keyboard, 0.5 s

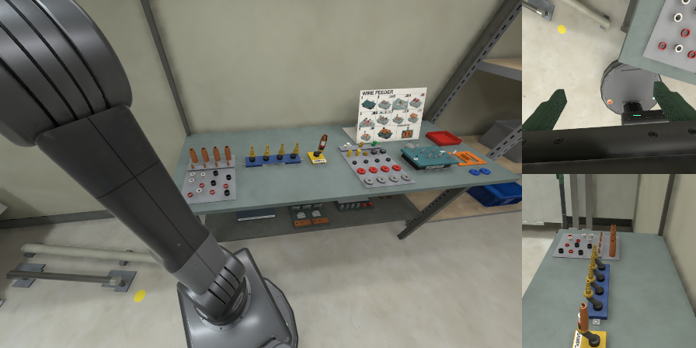R -456 349 406, 0 100 0, 87 0 49, 110. Base. Camera 620, 0 70 71, 100 0 0

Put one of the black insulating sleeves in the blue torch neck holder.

> d77 f43 w48 e5 x58
